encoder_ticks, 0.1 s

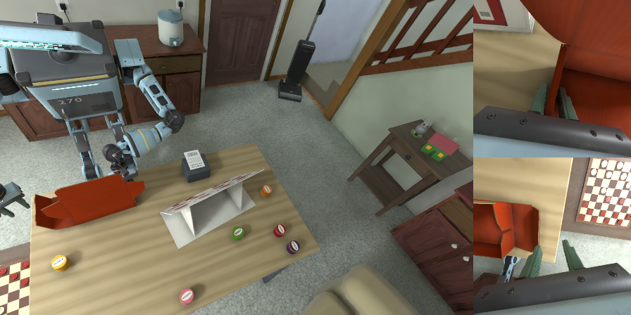R joints 106 50 -77 92 88 -92 23, 544 -291 131, -2 9 -100, 31 -95 -9, 40. L joints 91 23 -86 102 31 -91 79, 550 92 26, 55 15 -82, 5 -99 -15, 22. Torso joints 403. Base. Camera 1197 115 1075, -49 40 -78, 44 88 17
3255,2616,1170,3094,3045,1000,2311,40,3083,2313,1065,3213,2398,1012,2945,22,403,0,0,2048

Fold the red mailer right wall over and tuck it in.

3207,2637,1153,3070,3024,1065,2400,40,3070,2311,1045,3203,2363,1029,2957,19,403,0,0,2048
